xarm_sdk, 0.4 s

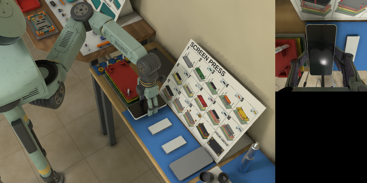R 595 -126 43, 0 0 -100, -1 -100 0, 77. Camera 154 -799 1099, 32 55 -77, 86 -51 -1
arm.set_servo_cartesian([594.7, -125.5, 42.9, 180.0, 0.1, -0.7])
arm.set_gripper_position(542)

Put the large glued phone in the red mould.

arm.set_servo_cartesian([593.0, -104.3, 134.2, 179.8, -0.1, -11.3])
arm.set_gripper_position(459)
